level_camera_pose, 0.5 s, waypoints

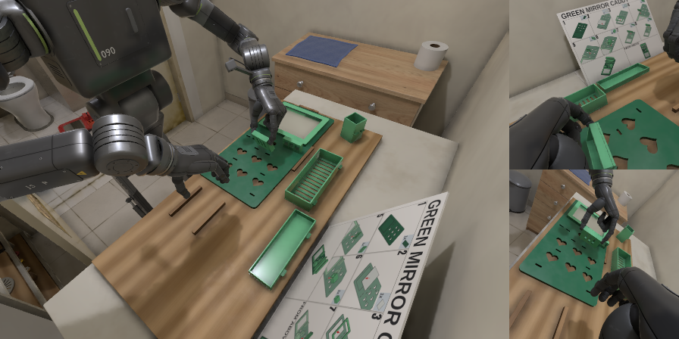R -144 436 357, 0 100 0, 73 0 69, 65, tips 15 7 124, 21 87 126, 4 87 125, -13 86 122, -27 88 110. L -5 485 569, -25 90 -37, -66 12 74, 39, tips 15 -11 124, 16 -85 126, 6 -45 63, -10 -43 56, -22 -42 51. Base. Camera 1440, -4 74 67, 100 6 0
R464609339500600500573500569065t500500500i500500500m500500500r500500500l500500500 L499621392475590463434512574039t500500500i500500500m500500500r500500500l500500500 B500500500

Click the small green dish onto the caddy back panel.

R464609339500600501573499568064l500501500 L499626398457572446422500563023t503462491i504538492r500501500
